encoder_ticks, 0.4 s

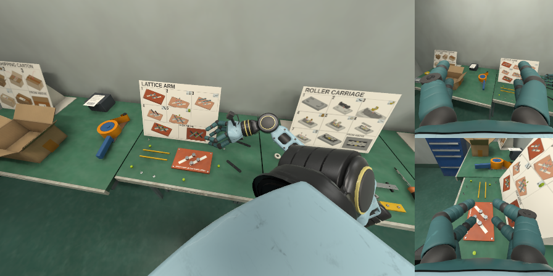R joints -41 33 36 133 95 -58 36, 386 -280 193, 64 63 -43, 70 -71 0, 28, tips 19 -22 130, 19 22 131, -19 22 131, -19 -22 131. L joints 15 47 59 126 -78 87 -99, 376 375 540, 84 -55 -7, -55 -84 -1, 112, tips 19 66 131, 19 -66 131, -19 -66 131, -19 66 131. Torso joints 713. Base. Head -38 51. Camera 110 -47 628, 49 -39 -78, -62 -78 0
1586,2420,2461,3557,3132,1388,2460,28,19,-22,130,19,22,131,-19,22,131,-19,-22,131,2217,2578,2716,3477,1165,3041,922,112,19,66,131,19,-66,131,-19,-66,131,-19,66,131,713,0,0,2048,1611,2630

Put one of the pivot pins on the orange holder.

1543,2363,2440,3513,2918,1500,2590,29,19,-23,130,19,23,131,-19,23,131,-19,-23,131,2217,2578,2717,3477,1165,3041,922,112,19,66,131,19,-66,131,-19,-66,131,-19,66,131,713,0,0,2048,1612,2630
